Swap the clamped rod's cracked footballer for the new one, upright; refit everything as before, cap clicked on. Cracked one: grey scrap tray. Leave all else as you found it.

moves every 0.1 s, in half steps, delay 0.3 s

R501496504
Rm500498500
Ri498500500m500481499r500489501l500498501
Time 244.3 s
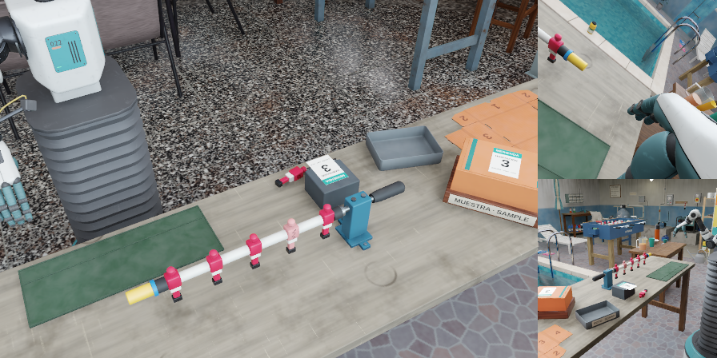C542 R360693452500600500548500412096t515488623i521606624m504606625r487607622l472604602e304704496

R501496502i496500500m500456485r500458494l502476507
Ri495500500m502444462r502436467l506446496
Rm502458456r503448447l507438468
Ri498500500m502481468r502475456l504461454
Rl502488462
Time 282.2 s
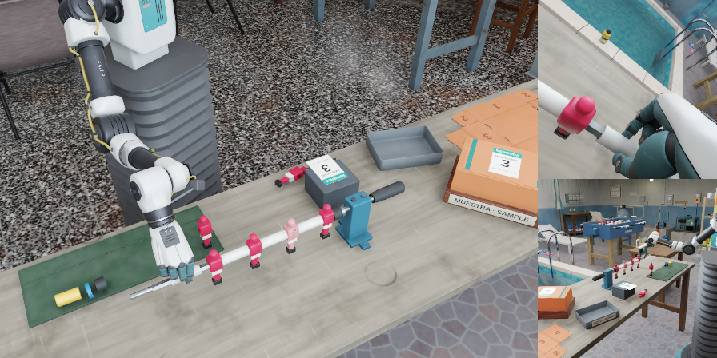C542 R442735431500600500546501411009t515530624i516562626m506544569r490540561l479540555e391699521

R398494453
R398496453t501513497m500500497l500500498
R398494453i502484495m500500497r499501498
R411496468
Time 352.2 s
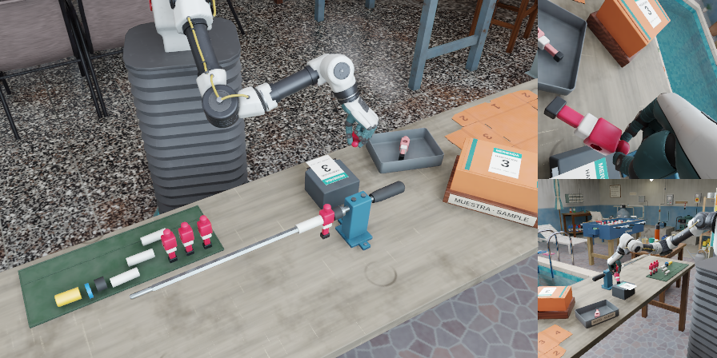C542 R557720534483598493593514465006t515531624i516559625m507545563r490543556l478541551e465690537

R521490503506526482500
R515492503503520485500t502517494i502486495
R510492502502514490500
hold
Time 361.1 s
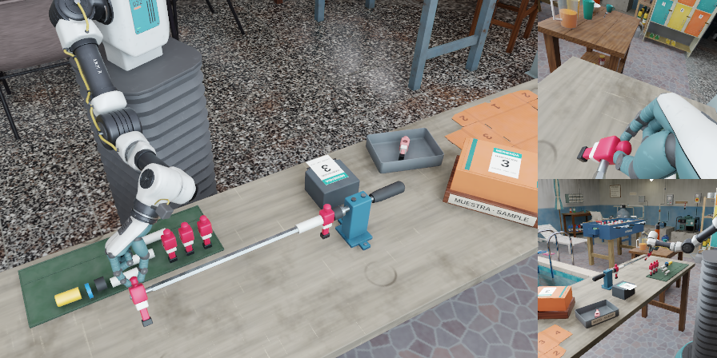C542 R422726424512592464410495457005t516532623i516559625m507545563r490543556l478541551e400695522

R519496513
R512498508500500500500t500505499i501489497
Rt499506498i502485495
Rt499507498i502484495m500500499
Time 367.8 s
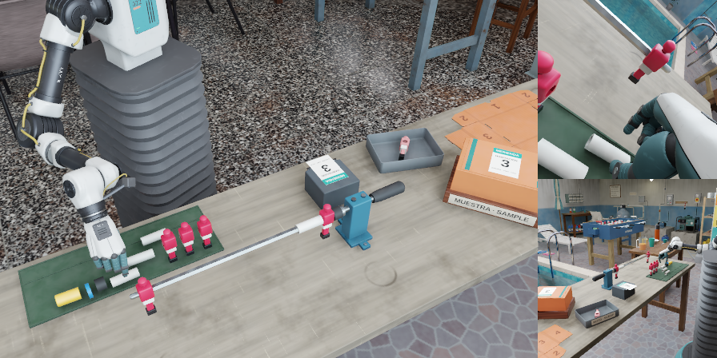C542 R403748451500600500549500413023t515521625i515573626m507544574r490540566l479539560e340706535

hold
hold
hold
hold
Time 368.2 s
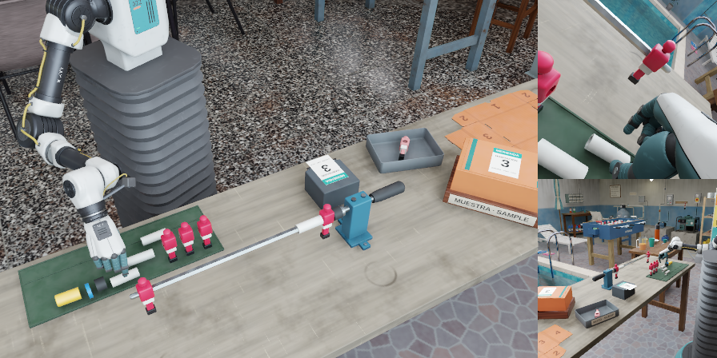C542 R403748451500600500549500413023t515521625i515573626m507544574r490540566l479539560e340706535

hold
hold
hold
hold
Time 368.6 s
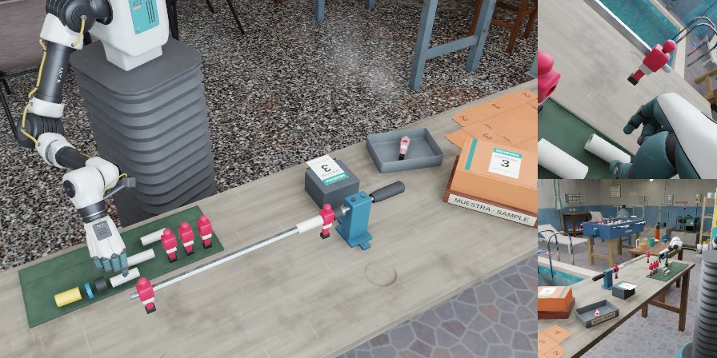C542 R403748451500600500549500413023t515521625i515573626m507544574r490540566l479539560e340706535

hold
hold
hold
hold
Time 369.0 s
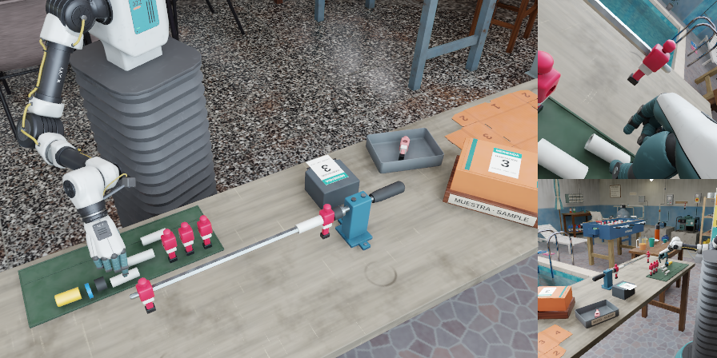C542 R403748451500600500549500413023t515521625i515573626m507544574r490540566l479539560e340706535

R501514502
R501528502t500502500i500498500
R500540503t500506499i500493499m500500499l500501499
R500538503t500505500i500494500m499500500
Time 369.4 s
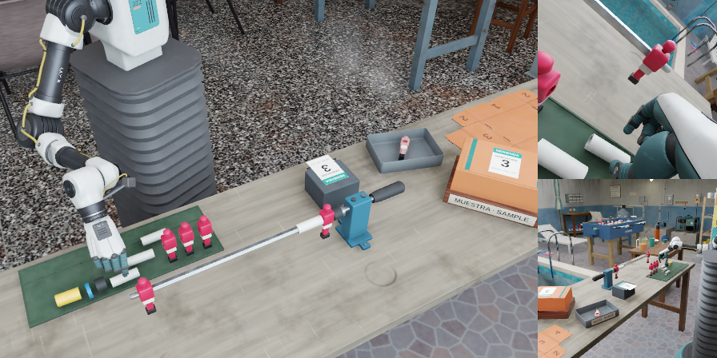C542 R403748451500600500549500413023t515521625i515573626m507544574r490540566l479539560e341706535

R500532503t500505500i500494500
R501522502t500503500i500496500
R501510502t500504500i500494500l500500501
R501504502t500504500i500494500
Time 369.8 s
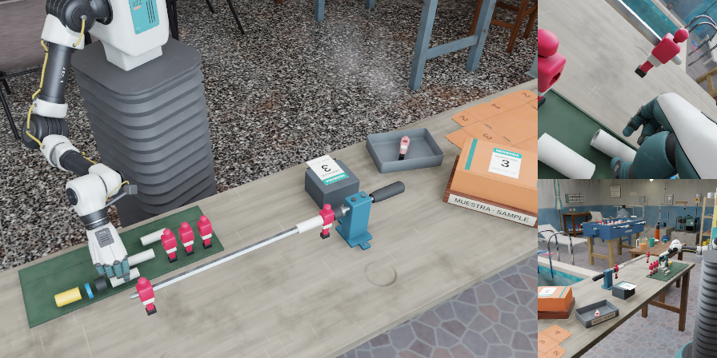C542 R403756451500600500549500413015t515526624i516568626m506544574r490540566l478539559e343709537

Rt500504500i500494500
Rt500504499i500495498l501500500
Rt500510497i501490496m501500497r500500498l501500498
Rt501514496i502486495r500500497
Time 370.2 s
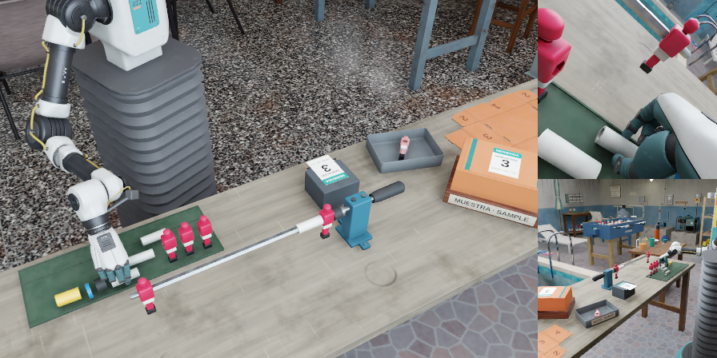C542 R403758451500600500549500413010t515528625i515564626m506544574r490540566l478539560e344710538

Rt501514496l501500497
Rt501515496i502486496m500500497r500500497
Rm500500497r500500497l500500498
R501500502m500500497r500500497l500500498
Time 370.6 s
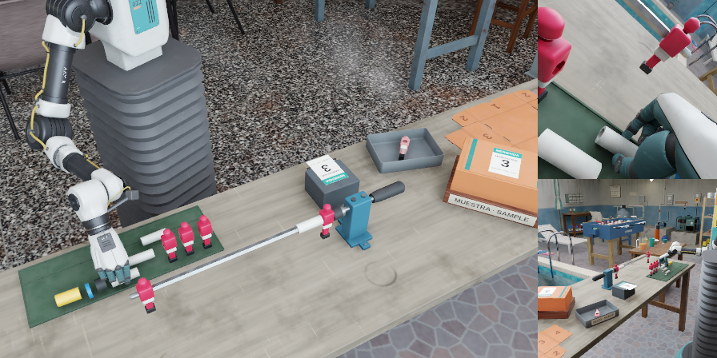C542 R403759451500600500549500413009t515529624i515562625m507544572r490540564l479540558e344710538

Rm500500497r500500497l500500498
hold
Rm500500497r500501497l500501498
hold
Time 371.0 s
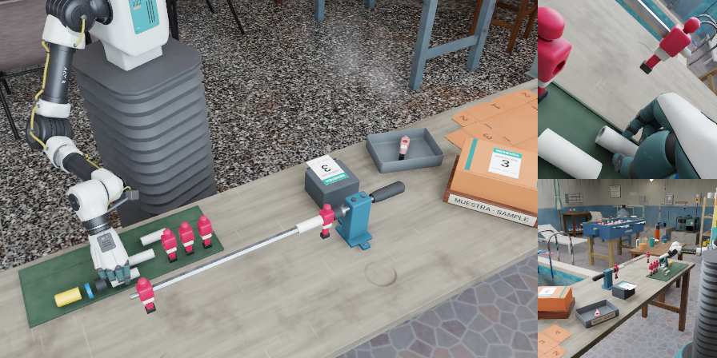C542 R403759451500600500549500413009t515530624i515562625m507544569r490540561l479540555e344710538

Rm500500497l500501498
R501492502
R500474500m500501498r499501499l500501498
R500452494
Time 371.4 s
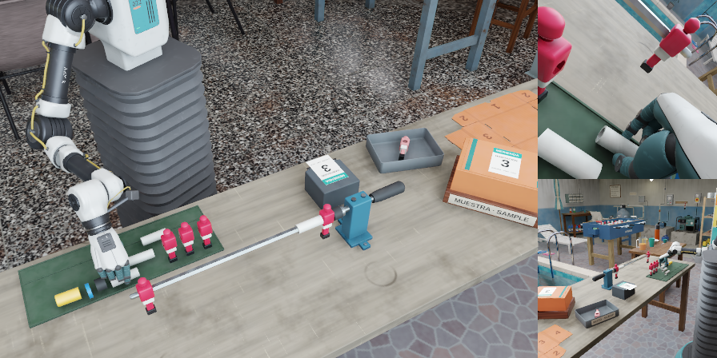C542 R403759451500600500549500413009t515530624i515562625m507544566r490540558l479541553e344710538

R497434481
R495430463r500502499
R490436438501504502500
R487446419
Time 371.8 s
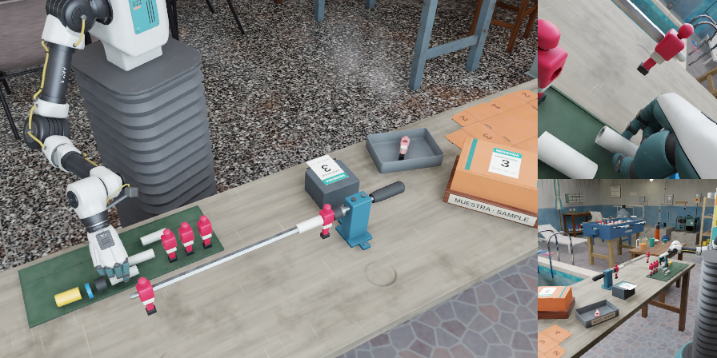C542 R403753450500600500549500413009t515530624i515562626m507545563r490541557l478542551e342707535

R486454412500504500500
R489460412498504501500
R500466419498504501500
R511472426
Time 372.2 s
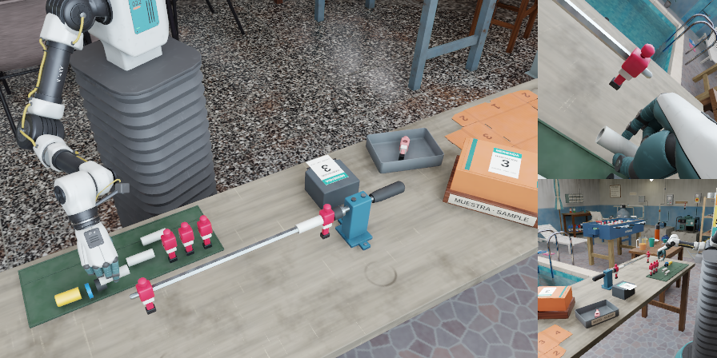C542 R401742437500600501548501412009t515530624i515562626m507545563r490543556l478542551e346701524

R523476428
R530480436
R533486459
R526490478
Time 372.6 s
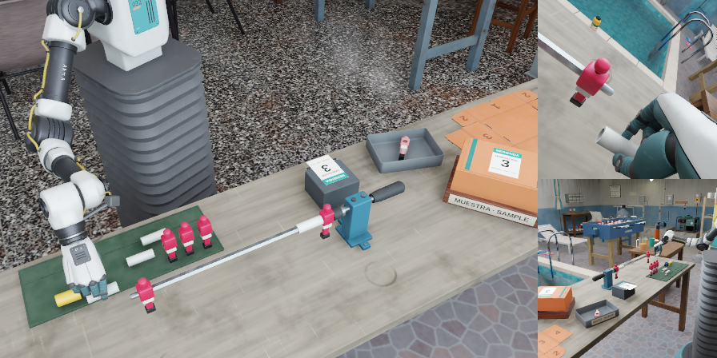C542 R401736421500600501546501411009t515530624i515562626m507545563r490543556l478542551e361695514

R513492494
hold
hold
hold
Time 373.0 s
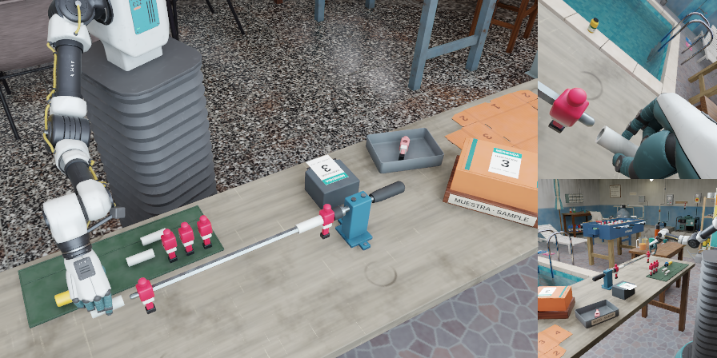C542 R407734413499600501546501411009t515530624i515562626m507545563r490543556l478542551e372690510

hold
hold
hold
hold
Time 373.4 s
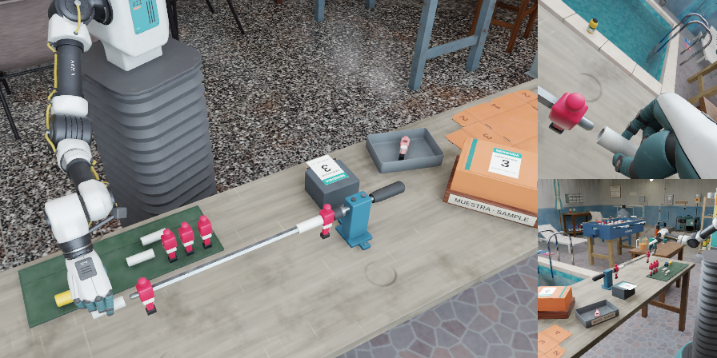C542 R407734413499600500546501411009t515530624i515562626m507545563r490543556l478542551e372690510

hold
hold
hold
R501494504
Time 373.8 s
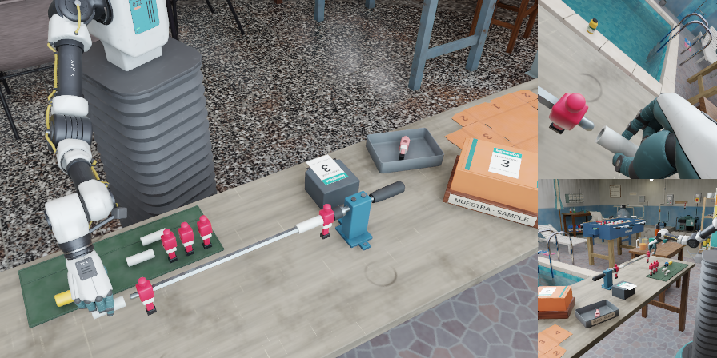C542 R407734413499600500546501411009t515530624i515562626m507545563r490543556l478542551e372690510

R509492511500502497500
R518490516500504497500
R525492518
R530492517
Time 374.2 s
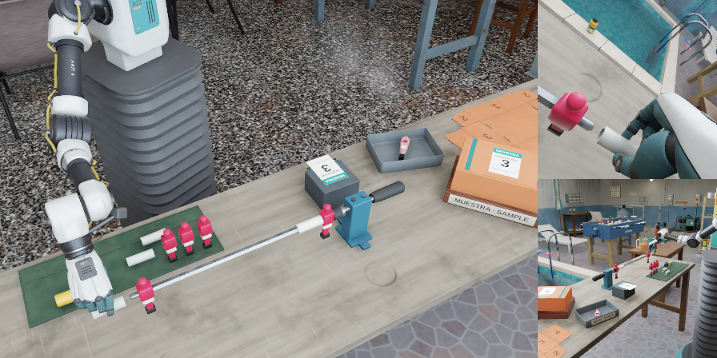C542 R407734413500600500546500411009t515530624i515562626m507545563r490543556l478542551e371691510

R530496517
R527496517
R523496515
R520496515
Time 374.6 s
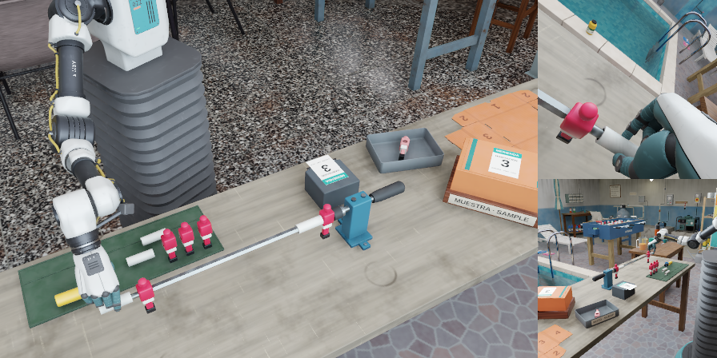C542 R413734416501600501544500410009t515530624i515562626m507545563r490543556l478542551e374693512

R513496510
hold
hold
hold
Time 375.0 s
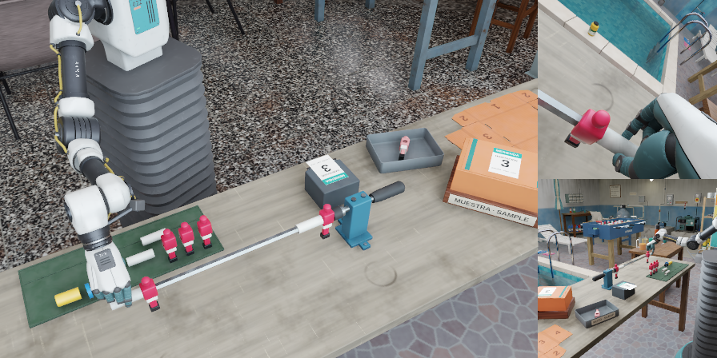C542 R417734418501600501544500410009t515530624i515562626m507545563r490543556l478542551e376694513

R517494511
R532494520
R549496527
R550496529
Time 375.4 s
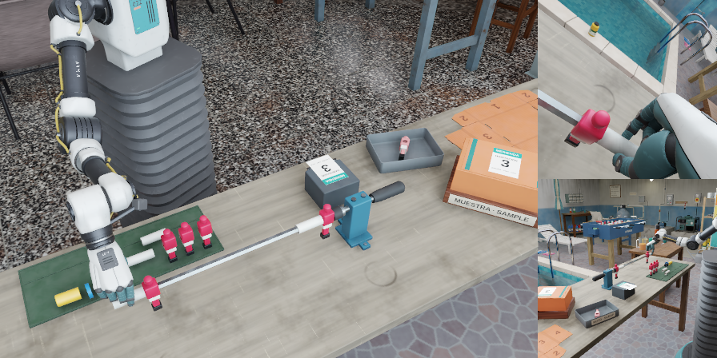C542 R417734418501600501544500410009t515530624i515562626m507545563r490543556l478542551e376694514

R545496525
R531494518
R515494511
hold
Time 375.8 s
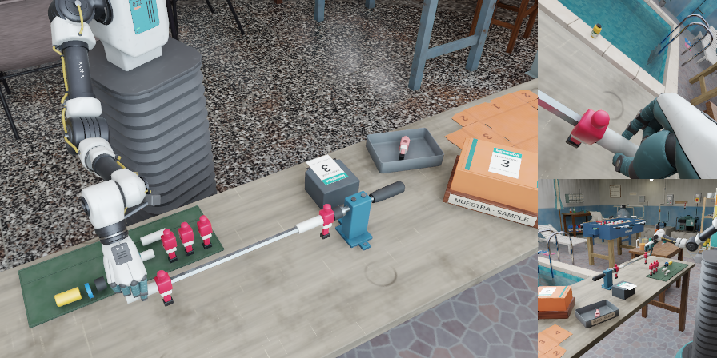C542 R426734423501600501545500410009t515530624i515563626m507545563r490543556l478542551e382696517

hold
Rt502510497i502489496
R500496503t501504499i501496499
R500494503t500499500i500501500
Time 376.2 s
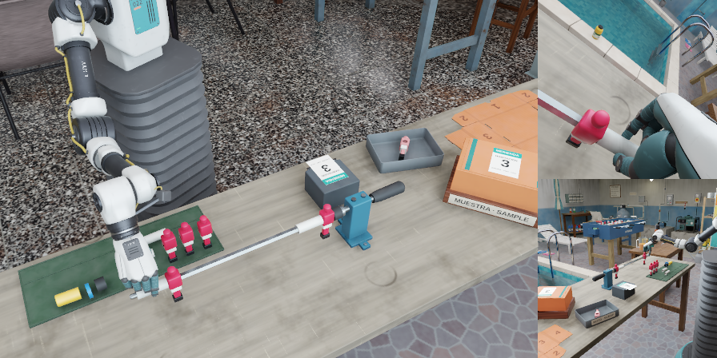C542 R429734424501600501544500410009t515530624i515563626m507545563r490543556l478542551e383697517

R500488503t500499500i500501500
R498470504t500497500i500503500
R496452511500498500500t500493500i500508500m500500502r500499501l500499501
R490446532498498501500t500491500i500510500m500501504r500499502
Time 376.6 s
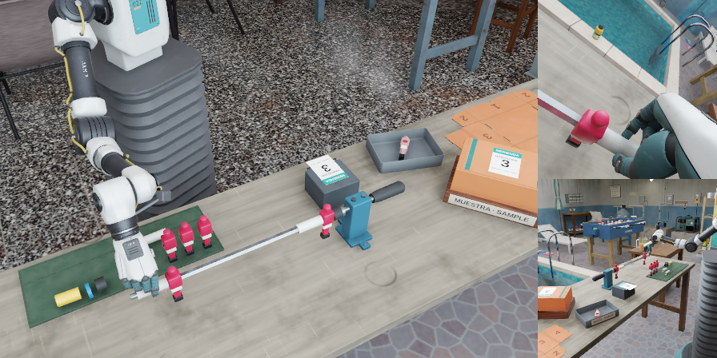C542 R429733424501600501545500410012t515528624i515565626m507545563r490543556l478542551e383697517

R485450557498498501500m500498507r500498506l501498505
R483464579m499498508r500499504l501499504
R488480591503498500500
R500498599504498502500m500500504r500498503l501499503
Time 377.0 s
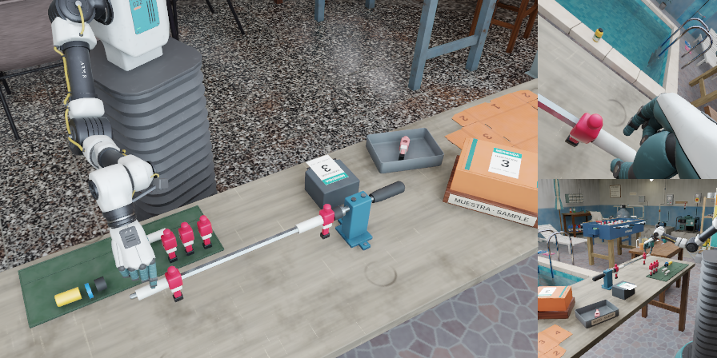C542 R428724429500600499545499411024t515520624i515573626m507545567r490542558l478540553e379699518

R511508603505498503500m500500502r500498503
R521516605508498504500r500499503l500499503
R524518603508498504500r500500502
R521516584
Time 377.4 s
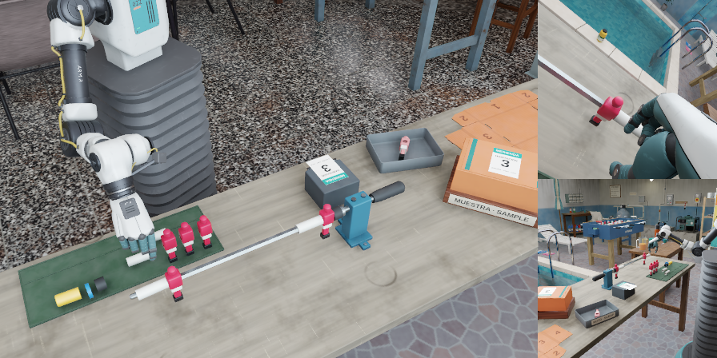C542 R427723448500600501546501411025t515519624i515575626m506543574r490539563l479539557e372707527

R516512562504498502500r500501501l500501501
R507504533r500501501
hold
R500498503r500500501
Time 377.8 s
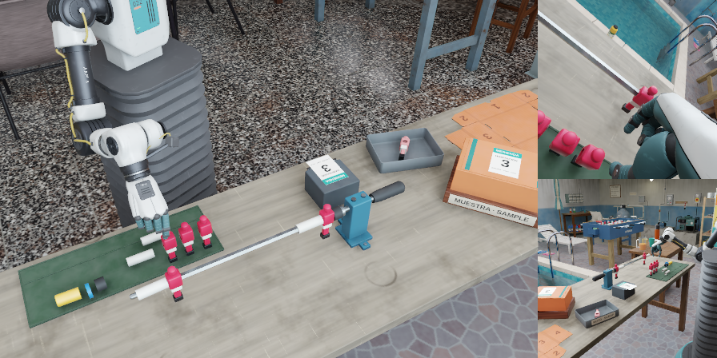C542 R430726464498600504547505412025t515519624i515575626m506543574r490539565l478539559e375714538

hold
hold
R500516503
R500536503500498500500i500499500
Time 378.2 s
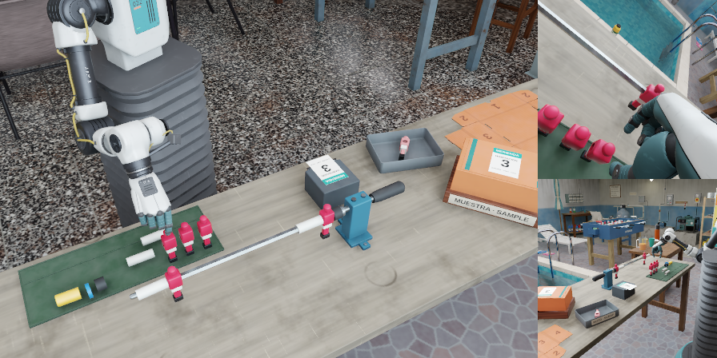C542 R431727466498600505548506412025t515519624i515575626m506543574r490540566l478539559e375714539

R497552503t501505499i500494499r500500499
R497554503501496502500t500505500i499495500r499500500
R497544503i499495500r499500500
R500530503t500503500i500496500r500500501
R500516503t500503500i500494500
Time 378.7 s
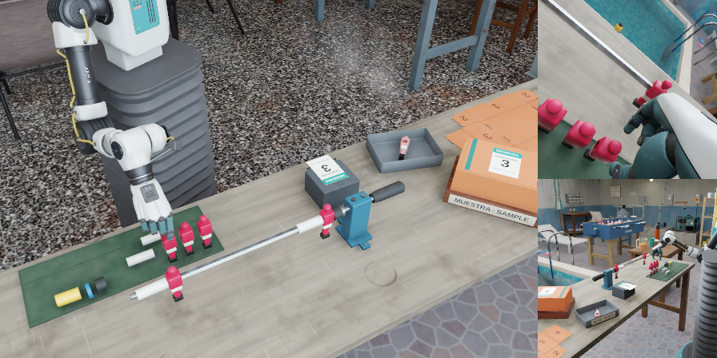C542 R430735466497600505548506413022t515521624i515572625m506543574r490540566l478539559e373716542

R500506503t500504500i500494500
Ri500495500
Rt501500500i500498499
Rt500505499i501493498m500500499r500500498l501500499
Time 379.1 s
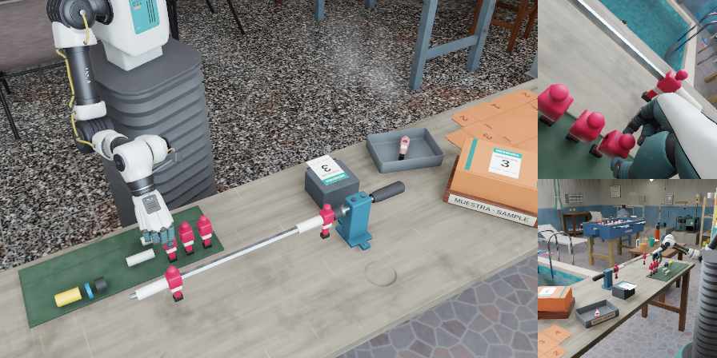C542 R430741466497600506549507413015t515525624i515566626m506543574r490540566l478539559e372716544

R501498502t501511497i502488496m500500497r500500497l501500497
Rt501515496i502487496
R501484502m500500497r500500497
R500462503i502487496m500500497r500500497l500500498
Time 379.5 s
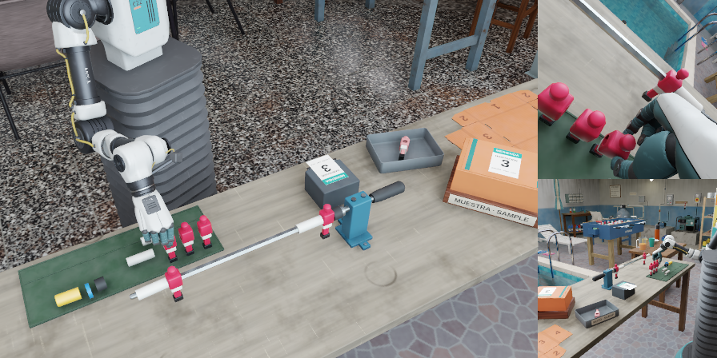C542 R430741466497600506549507413013t515525624i515564625m506543574r490540566l479539559e372716544

R492442494m500500497l500500498
R481436477m500500497r500500497l500501498
R463448456500502500500
R446472433m500500497r500501497l500501498
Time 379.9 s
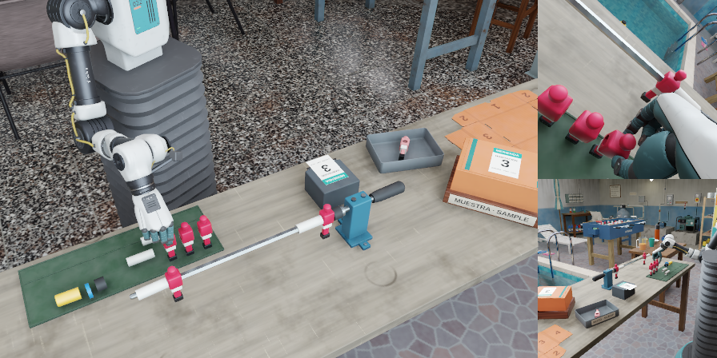C542 R430737466497600506549507413012t515527624i515564625m506543570r490540562l479540556e372715542

R432492419500504500500
R426496408m500500497r500501498l500501498
R426496408499504498500
R429496409m500501498r500501498l500501498
